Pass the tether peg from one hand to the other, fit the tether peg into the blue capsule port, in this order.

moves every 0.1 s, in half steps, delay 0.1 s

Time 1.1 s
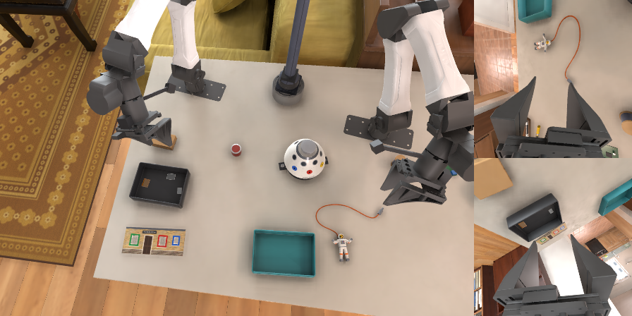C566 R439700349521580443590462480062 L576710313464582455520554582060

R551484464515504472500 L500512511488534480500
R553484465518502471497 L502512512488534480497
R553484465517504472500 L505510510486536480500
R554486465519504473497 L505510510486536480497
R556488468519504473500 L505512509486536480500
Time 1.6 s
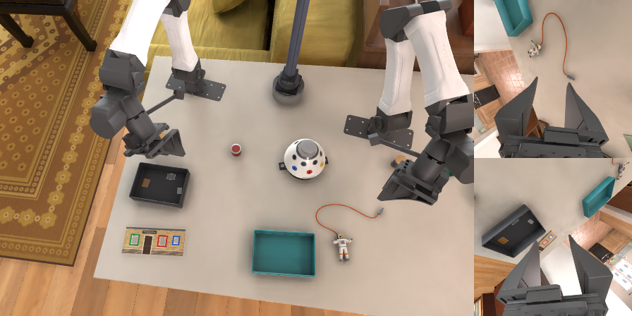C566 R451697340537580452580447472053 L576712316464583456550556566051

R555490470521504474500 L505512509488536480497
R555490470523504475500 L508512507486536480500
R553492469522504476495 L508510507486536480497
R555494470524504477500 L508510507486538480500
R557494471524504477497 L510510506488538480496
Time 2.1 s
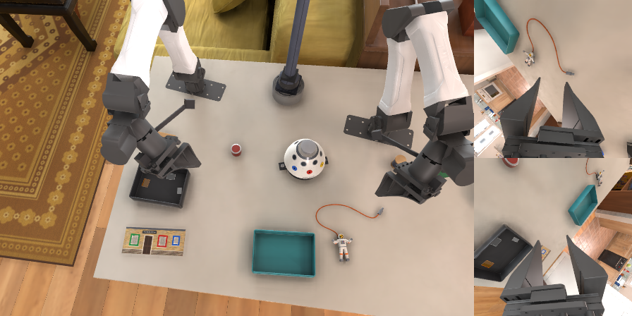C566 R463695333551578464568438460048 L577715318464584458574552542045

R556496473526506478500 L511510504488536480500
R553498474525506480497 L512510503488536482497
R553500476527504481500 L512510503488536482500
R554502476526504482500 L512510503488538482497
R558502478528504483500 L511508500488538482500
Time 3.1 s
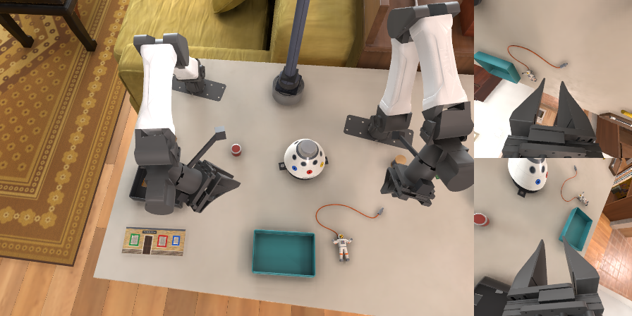C566 R489695321570571492547446430034 L582719319465586463594530482029

R562510490530504488500 L512506496488538482500
R561512492532504489500 L511506494488538482495
R560512494532504491500 L511506489487538484500
R560514496532504491496 L510510485485536483500
R557514497531504493500 L507520483487532484500
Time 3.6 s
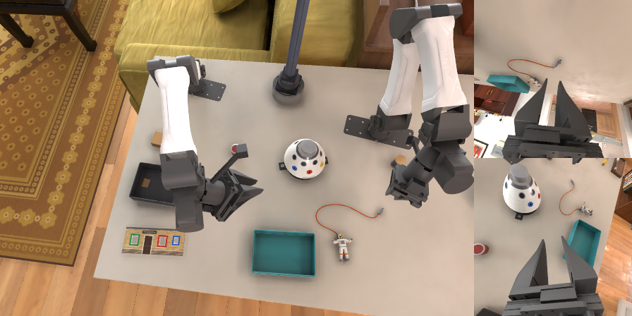C566 R503698319575566506541461417027 L584720317465587465586515452021

R552514499528504494500 L501532486490526487500
R543512500523502496500 L496538488495516491500
R534510501516502498500 L497532492
R522506500512500498500 L498522495
R511502500 L499512497498500499500
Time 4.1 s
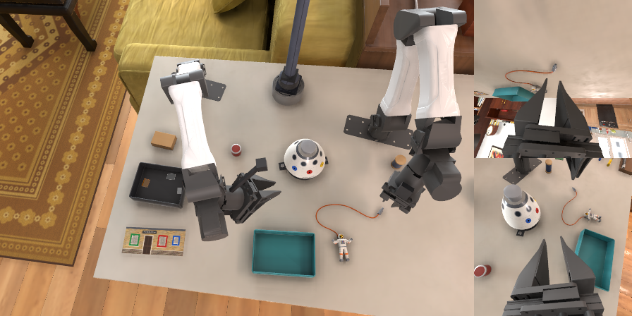C566 R513701319577562516538475411027 L584727315466587465579507439021

hold
hold
L501502498500498500497
L500512496
L496522494
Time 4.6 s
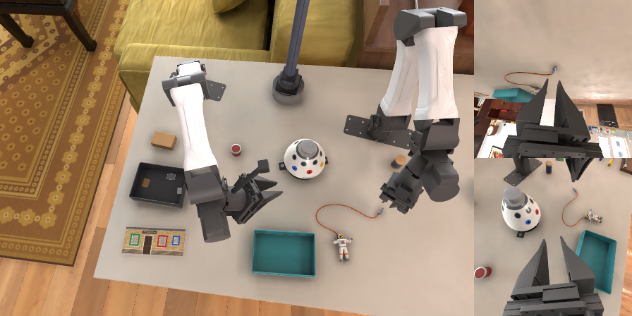C566 R513701319577562517539476411027 L584729314466587465579507439018

L496532494
L496534494
L498530495
L498524493501498498497
L498520495
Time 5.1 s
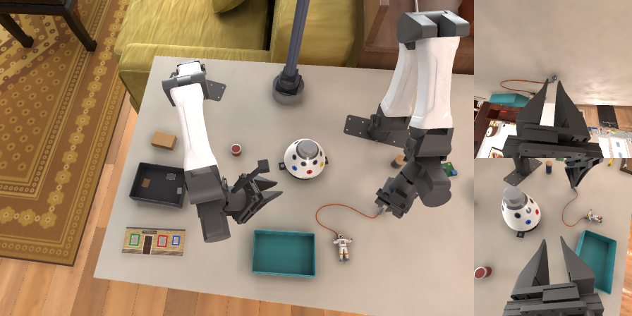C566 R513701319577562517539476411027 L583735313466587465579507440018

L500514496
L499510497
hold
L501504498500500500500
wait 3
L501504498498500499492
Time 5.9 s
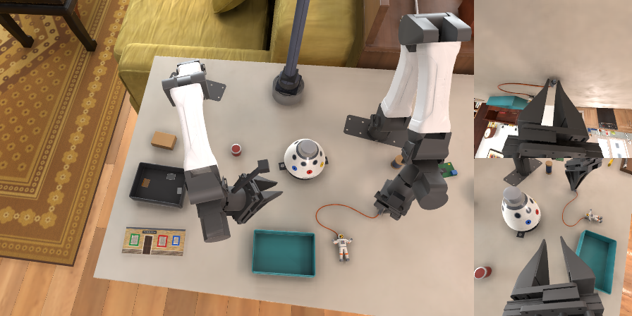C566 R513701319577562517539476411027 L583737313466588465580507440015

hold
L501504498
hold
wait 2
L501484498500500500500
L496464499
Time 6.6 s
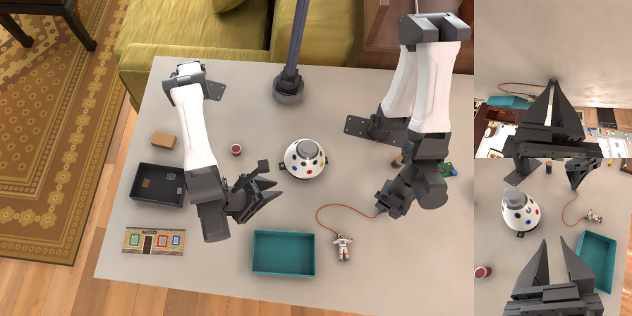C566 R513701319577562517539476411027 L583737313466587465580507440008

L484446496497504497500
L466444493495510496500
L437454486490520494500
L411466480484528492500
L393474484481532493500
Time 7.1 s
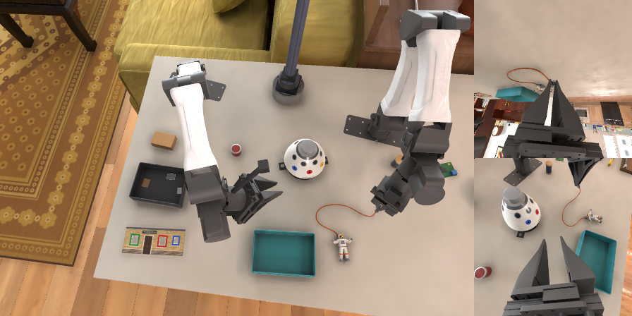C566 R513701319577562517539476411027 L575726311465587464574502433008

L384476489480532496500
L383474501481530499500
L384472510482528502500
L386472522484526502500
R504500500 L390472530483524504500
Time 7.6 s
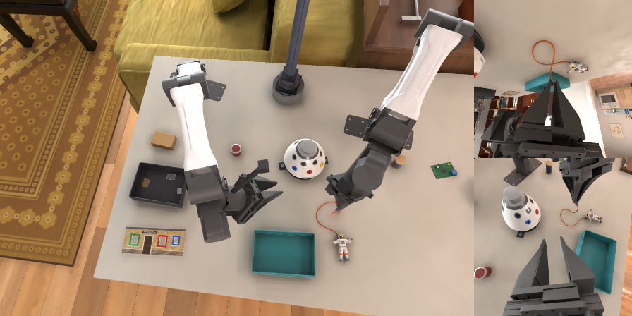C566 R513701319577562517539476411027 L548720311457582462554489416008

R512508498501502498500 L400474536485522505500
R520516499499502497500 L413476535487520506500
R525522501498502495500 L434482530491514505500
R526518504498502495500 L453488522493508506500
R518512503 L474494511497504503500
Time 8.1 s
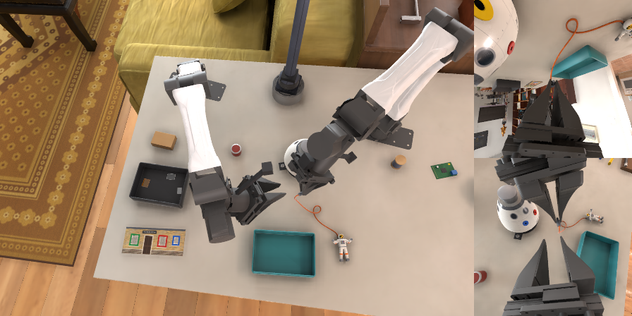C566 R517705319578561516537475411027 L529715319448577462540483410008

R510502502
L496498499
hold
hold
hold
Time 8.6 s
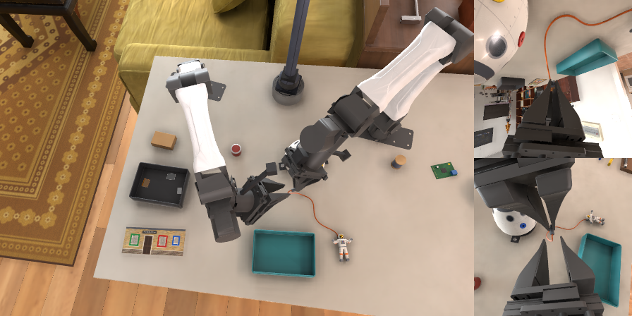C566 R518706319578560515537475411027 L527715320447576463538482409008

hold
hold
hold
hold
hold
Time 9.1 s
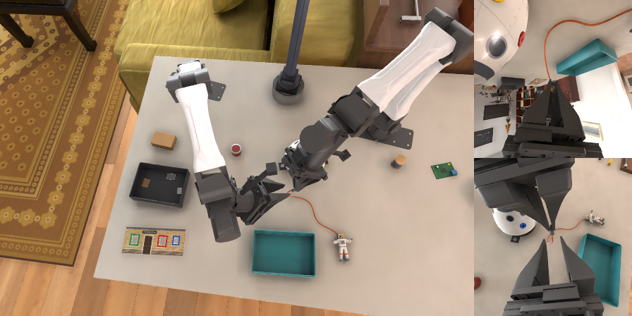C566 R518706319578560515537475411027 L527715320447576463538482409008

hold
R505502504501496496497
R509510506503494493500
R513516505504492491500
R514518503504494491500
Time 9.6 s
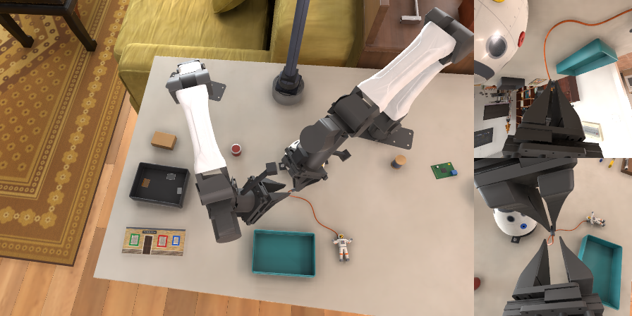C566 R519707320579559517538475411024 L527715320447576463538482409008

R514512501
R515508500
R513506499501500498497
R509506499501500498497
R506504500
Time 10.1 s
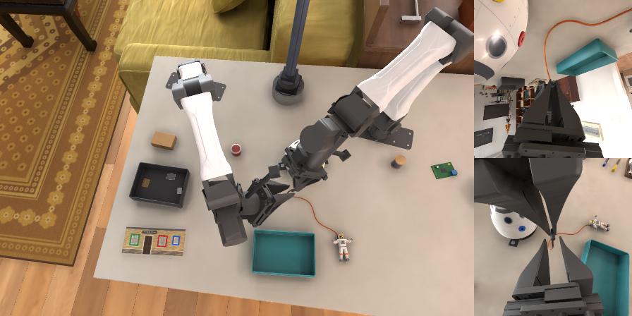C566 R522710320580556520540475412021 L527715320447576463538482409008

hold
hold
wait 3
R502500501501500498485
hold
hold
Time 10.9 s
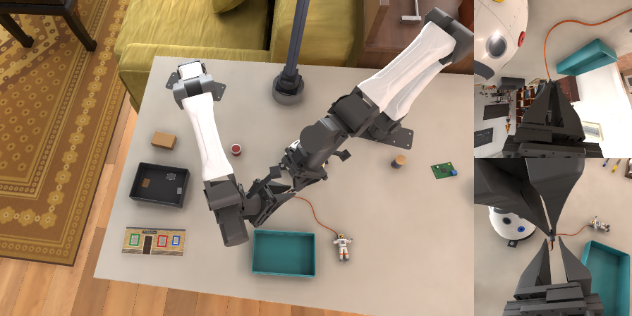C566 R522710320581556520540474412012 L527715320447576463538482409008

hold
hold
R503500499502502501497
hold
hold
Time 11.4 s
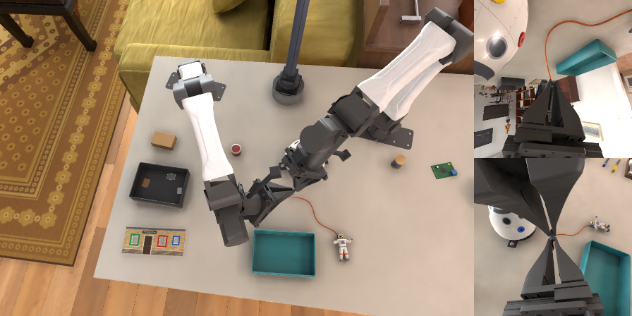C566 R523710320581556520539475412007 L527715320447576463538482409008

R500500500500500500500
hold
hold
L497498497499498502514
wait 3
L504496501499500502500
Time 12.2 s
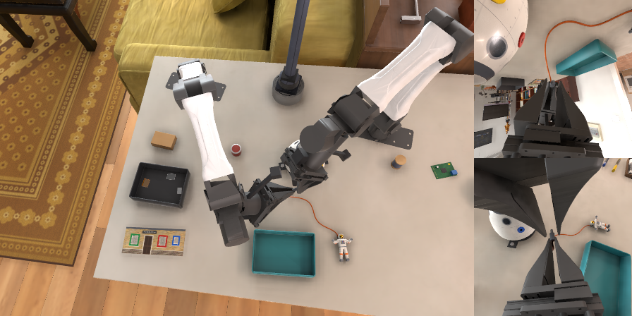C566 R523710320581556520539475412007 L527715320447576463539482409022

L516492508500502500500
L525486508501508498500
L527482498503516497500
R501500503496496499500 L521480485505526498500
R502502507491490496500 L510482469504534500500
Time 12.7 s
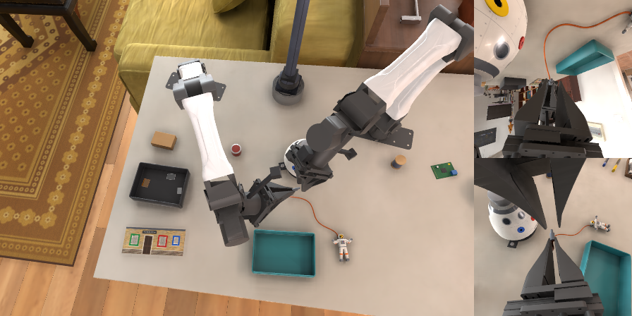C566 R523710320581556520539475412007 L530713320446577465534483408022

R502502512481484493500 L505484459503536503500
R502502516475480488500 L504484457502534505500
R500502515471476486500 L504484463502528507500
R500504515468474488500 L502486473500520506500
R500504515466474487500 L502492484500512506500
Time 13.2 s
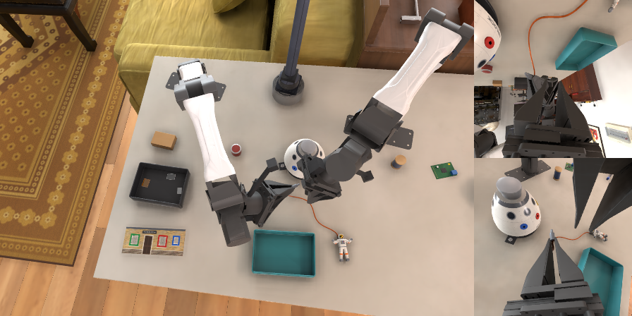C566 R523711323581554522548460422007 L532709312438576482511485402022

R500504515466474487500
R501504513466474487500
R501504513466474487500
R501506513467476485500 L498500499500502500500
R500506511467476485500
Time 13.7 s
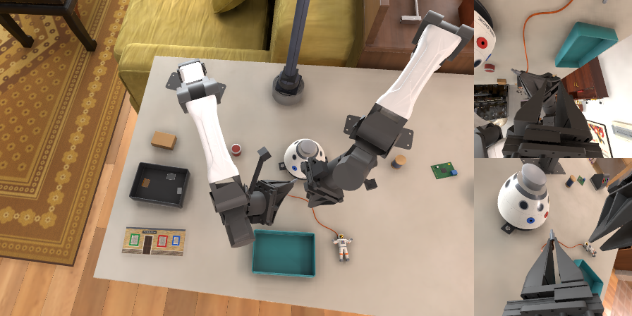C566 R523712326581553524557435450007 L532708310435574484507485401022

R498508510467476485500
R498508510467476485500 L499500502
R497510512467476485500
R498514516468478488500
R498516521476484491500
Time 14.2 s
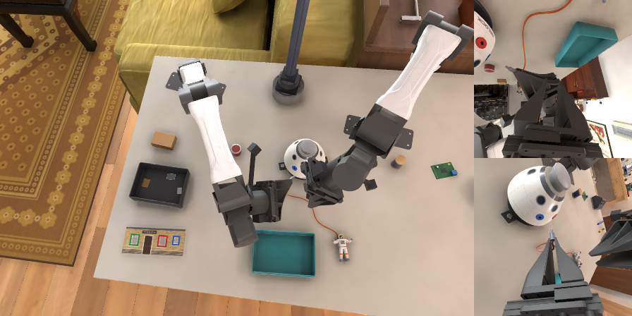C566 R522714328582550526556420478007 L532708310435575484506485401022

R499510523
R499504519497498497500
R499500513
hold
hold
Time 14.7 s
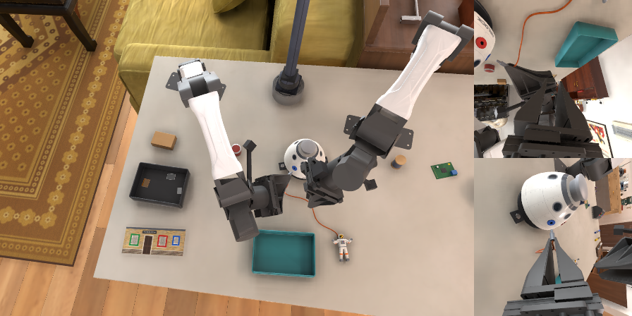C566 R521717332582550527554417489007 L532708310435575485506485401022

hold
R505498504496500500500
R505500509493502502500
R507502509493502502500
R507502509
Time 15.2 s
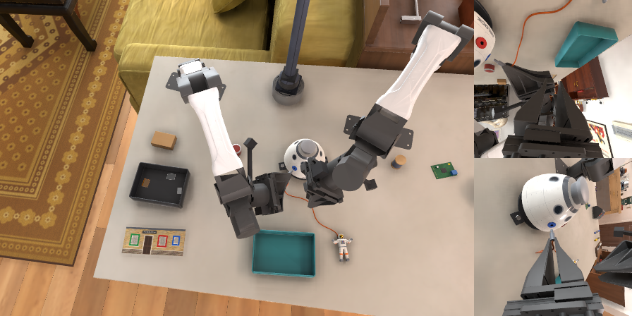C566 R522717333582551525555417491007 L532708310435575485506485401022

R506502507
hold
hold
hold
R502496501498498499500
R503496503497498497500
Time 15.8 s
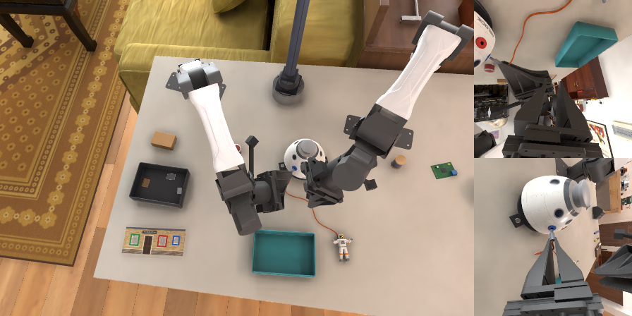C566 R523717335582551525554417492007 L532708310435575485506485401022

R505496504499498497500
R506496507503500499500
R507498509
R510502513504500501500
R510502513
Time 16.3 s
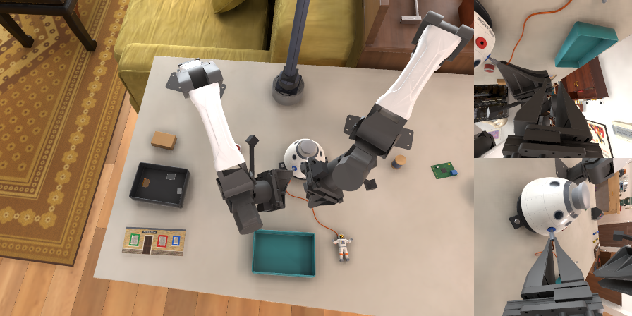C566 R524717335583551525554416492007 L532708310435575485506485401022

R510504513
R509504514504498500500
R511504515
R511504517506496502500
R509502516
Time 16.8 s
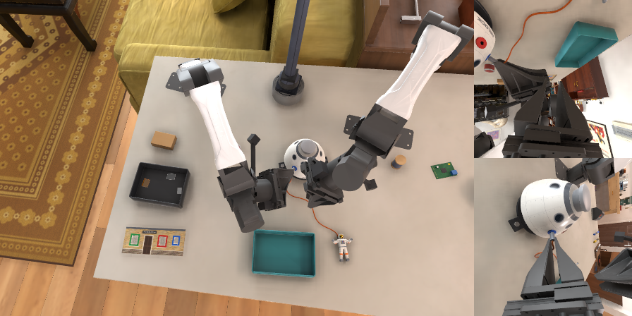C566 R525718337583550525554416492007 L532708310435575485506485401022

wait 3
R502502501504500501500
R497504490501502503500
R497504486499502502500
R497504486496502500500
R499504487
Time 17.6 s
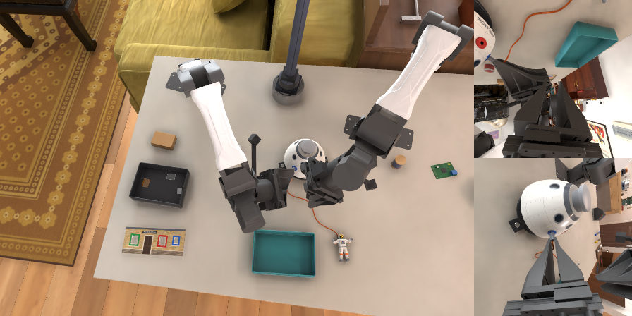C566 R524718336582551526555417490007 L532708310435575485506485401022

hold
hold
R502504490494502500516
hold
hold
R498500495
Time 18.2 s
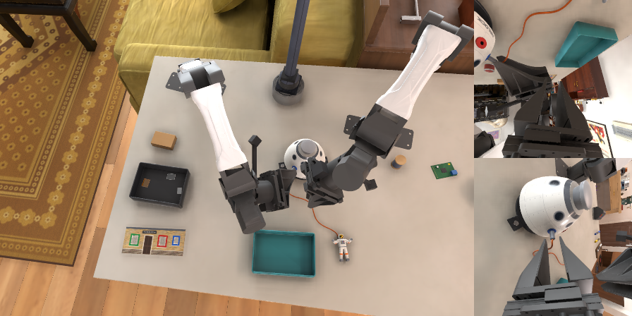C566 R524718335583551524554417491023 L532708310435575485506485401022

hold
R488494497501498503500
R477488498503498503500
R468482494
R461474489499500502511
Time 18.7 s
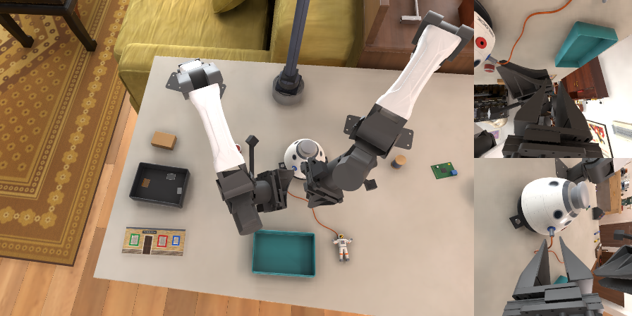C566 R522717334582551525555417490023 L532708310435574485506485401022

R449462478496500500500
R439452470494500500505
R442456473494500500500
R454468480494500500500
R470484488
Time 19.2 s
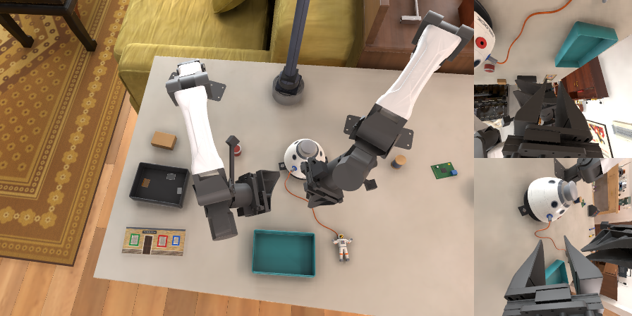C566 R509706329583552523554416494039 L532708310435574485506485401022

hold
R496500499
hold
hold
hold
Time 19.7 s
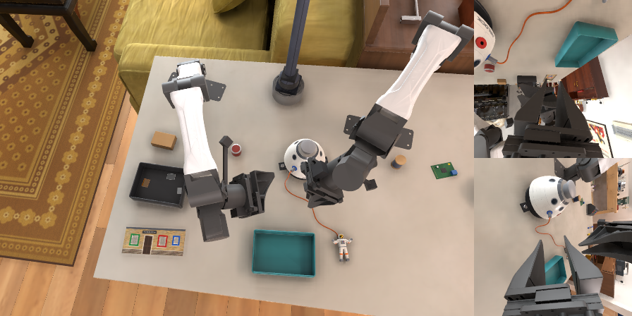C566 R508705328583552522554416494039 L532708310435574485506485401022

hold
hold
hold
hold
hold
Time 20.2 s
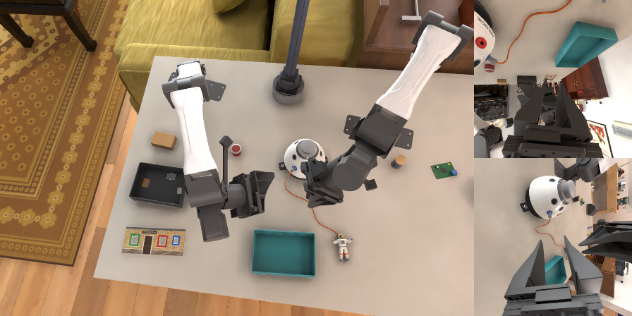C566 R508705328583552522554416494039 L532708310435574485506485401022

done
